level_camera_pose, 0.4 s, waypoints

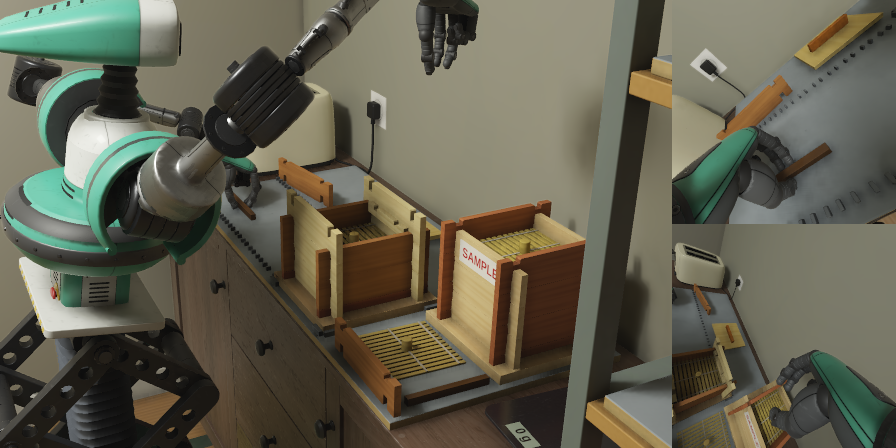R 152 347 1373, -1 100 1, 49 0 87, 31, tips 15 24 124, 24 70 125, 6 69 125, -10 40 66, -21 39 59. L -218 811 1927, 0 100 -1, -90 -1 -44, 17, tips 15 -31 124, 24 -62 125, 6 -63 125, -10 -40 66, -21 -39 59. Base. Camera 842, 0 41 91, 100 0 0
R538587593499600501549500587031t500500500i500500500m500500500r500500500l500500500 L445703732500600499410499456017t500500500i500500500m500500500r500500500l500500500 B500500500

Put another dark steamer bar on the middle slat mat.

Rr500500499 L445703732500600499410499456000t500494500i500508500m501507500l500500499
